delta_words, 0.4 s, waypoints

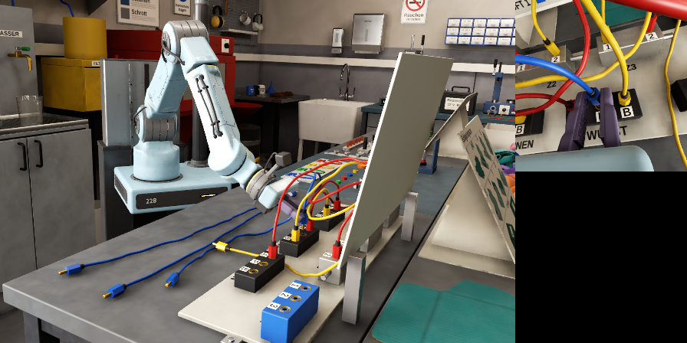R 98 315 901, 76 47 -46, -51 0 -86, 15. Camera 393, 1 24 97, 100 -4 0

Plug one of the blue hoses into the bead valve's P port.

R down 2 tipaway 0 close 15
